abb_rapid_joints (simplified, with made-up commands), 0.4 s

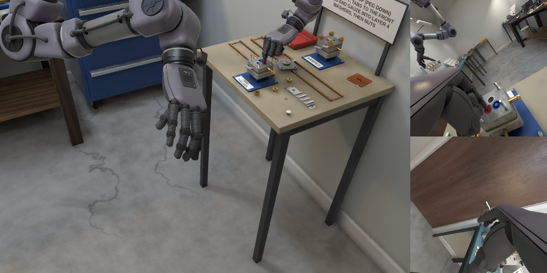R joints -17 26 135 159 94 -157, 339 -368 291, -13 -48 -87, 90 -42 10, 96, tips 15 -12 123, 26 105 124, 5 106 125, -16 106 122, -40 102 103. L joints -4 28 76 77 -103 -121, 241 334 92, -12 -29 -95, 36 88 -31, 0, tips 21 -44 80, 20 -47 125, 5 -44 74, -11 -40 66, -27 -37 59. Torso joints 734. Base. Camera 670 -828 797, -37 65 -66, 85 52 3
T_ROB_R: MoveAbsJ [-17.0,26.2,134.9,158.9,94.0,-156.6], v10, fine, tool0;
T_ROB_R: g_MoveTo 96.0;
T_ROB_R: Set_thumb [15.0,-12.1,123.1];
T_ROB_R: Set_index [25.9,105.4,124.4];
T_ROB_R: Set_middle [5.0,106.3,125.3];
T_ROB_R: Set_ring [-16.1,106.2,121.7];
T_ROB_R: Set_little [-39.7,102.0,103.2];
T_ROB_L: MoveAbsJ [-4.1,28.3,76.0,76.9,-102.8,-120.8], v10, fine, tool0;
T_ROB_L: g_MoveTo 0.0;
T_ROB_L: Set_thumb [21.4,-44.1,80.5];
T_ROB_L: Set_index [20.4,-47.4,124.6];
T_ROB_L: Set_middle [5.0,-43.7,74.2];
T_ROB_L: Set_ring [-11.3,-40.0,66.0];
T_ROB_L: Set_little [-27.0,-37.3,59.4];
Set_torso [733.6];
Set_base [0.0,0.0,0.0];

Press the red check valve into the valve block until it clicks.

T_ROB_R: MoveAbsJ [-17.0,26.2,134.9,159.0,94.0,-156.6], v10, fine, tool0;
T_ROB_L: MoveAbsJ [-3.4,28.2,74.2,76.4,-102.8,-122.1], v20, fine, tool0;
T_ROB_L: Set_thumb [21.4,-44.2,80.6];
T_ROB_L: Set_index [20.6,-47.9,125.0];
T_ROB_L: Set_middle [5.0,-43.7,74.1];
T_ROB_L: Set_ring [-11.2,-40.5,65.9];
T_ROB_L: Set_little [-26.9,-37.4,59.3];
Set_base [-0.1,0.1,0.0];
